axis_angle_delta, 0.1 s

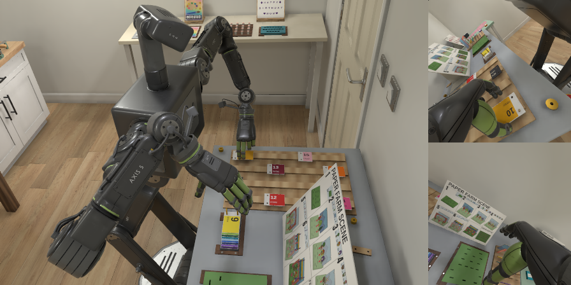R 301 -307 420, 0 0 -100, 100 0 0, 96, tips 15 -12 123, 21 106 124, 4 106 125, -13 107 122, -28 104 102. L 188 297 44, 1 -1 -100, -16 99 -1, 65, tips 15 -7 124, 24 -87 126, 6 -87 126, -10 -40 66, -21 -39 59. Base. Camera 506 -874 1069, -27 73 -63, 95 30 -7

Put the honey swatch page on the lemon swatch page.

right position: 0.0 0.0 0.0; rotation: -0.64 0.77 -0.04 0.1
left position: 0.1 -0.1 -1.2; rotation: 0.00 0.00 1.00 2.5; gripper: 6.5; thumb: 0.0 -0.1 0.0; index: 0.0 0.0 0.0; middle: 0.0 0.0 0.0; ring: 0.0 0.0 0.0; little: 0.0 0.0 0.0
base: 0.0 0.0 0.0
